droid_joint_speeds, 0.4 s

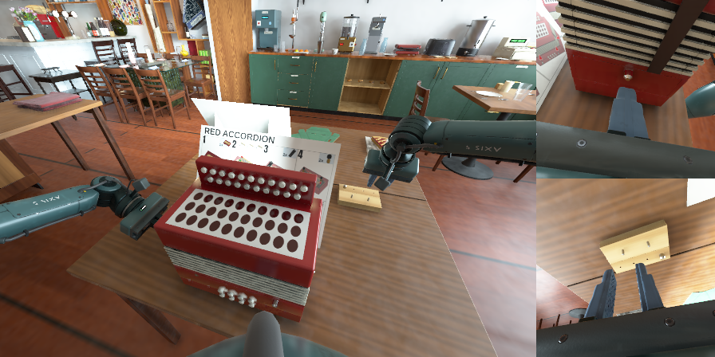R joints 112 51 -124 95 -100 63 -109, 559 -328 146, 36 -15 -92, 41 91 1, 26. L joints 73 57 -96 78 -32 76 -107, 437 222 85, -26 -83 -50, -95 30 0, 0. Torso joints 339. Base. Head -1 38. Camera 115 -2 519, 79 -1 -62, -2 -100 0

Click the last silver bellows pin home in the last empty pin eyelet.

[-0.46, -0.39, 0.00, -0.77, -0.04, -0.66, -0.59, 0.77, 0.00, 0.00, 0.00, 0.00, 0.00, 0.00, 0.00, 1.00, 0.002, 0.000, 0.000, 0.000, 0.00, 0.00]
